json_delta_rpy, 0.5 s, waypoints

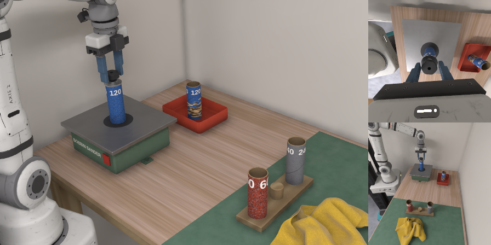R 444 -1 231, -1 0 -100, 99 -16 -1, 46. Camera -553 -755 773, 76 42 -50, 45 -89 -6

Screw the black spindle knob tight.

{"arm": {"position": {"x": -0.4, "y": -0.1, "z": 0.5}, "rotation": {"roll": 0.7, "pitch": -0.3, "yaw": 61.5}}}
